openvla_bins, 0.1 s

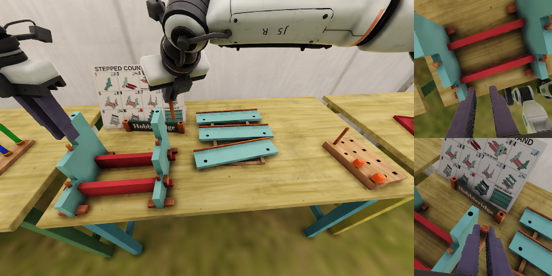R -111 -122 442, -34 15 93, 86 -35 37, 10. L -352 -10 372, -1 73 69, 100 7 -6, 23. Base. Head 3 43. Camera 532, 0 -73 -69

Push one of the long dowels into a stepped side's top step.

120 126 126 128 124 125 1 128 128 128 128 128 128 47 128 128 128 128 128
